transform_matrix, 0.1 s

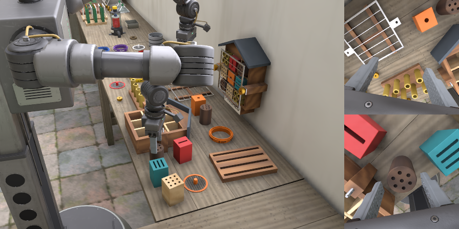R 380 -141 897, 0 0 -100, -40 -92 0, 63. L 599 263 1047, 0 0 -100, -61 -79 0, 76. Base. Camera 231 -1013 1585, 19 82 -54, 97 -23 0
right matrix: 0.917 -0.399 0.001 0.380 -0.399 -0.917 0.003 -0.141 -0.001 -0.003 -1.000 0.897; gripper: 0.063
left matrix: 0.791 -0.611 -0.002 0.599 -0.611 -0.791 -0.001 0.263 -0.001 0.002 -1.000 1.047; gripper: 0.076
base: 0.000 0.000 0.000

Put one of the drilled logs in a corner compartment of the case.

right matrix: 0.917 -0.399 0.001 0.380 -0.399 -0.917 0.003 -0.141 0.000 -0.003 -1.000 0.892
